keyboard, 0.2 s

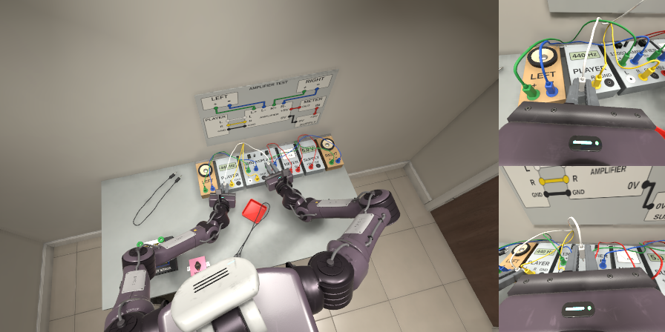R 92 1101 561, -37 32 87, 92 0 39, 11. L -108 1203 502, 3 49 87, 100 0 -3, 11. Base. Camera 2067, 0 89 45, 100 0 0

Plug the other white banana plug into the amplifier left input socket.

R> x10 L> f4 x11
